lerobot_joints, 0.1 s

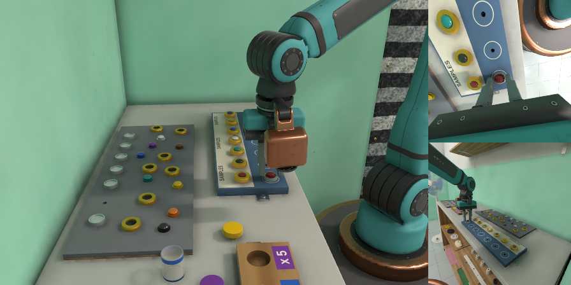R joints -37 -14 128 0 66 -63, 397 255 40, 0 0 -100, -98 -18 0, 26. Camera 401 948 414, 14 -90 -42, -99 -15 -2
{"j1.pos": -37.1, "j2.pos": -13.7, "j3.pos": 127.9, "j4.pos": 0.1, "j5.pos": 65.9, "j6.pos": -63.5, "grip.pos": 24}

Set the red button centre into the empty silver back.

{"j1.pos": -37.2, "j2.pos": -12.8, "j3.pos": 124.6, "j4.pos": 0.1, "j5.pos": 68.3, "j6.pos": -63.5, "grip.pos": 24}
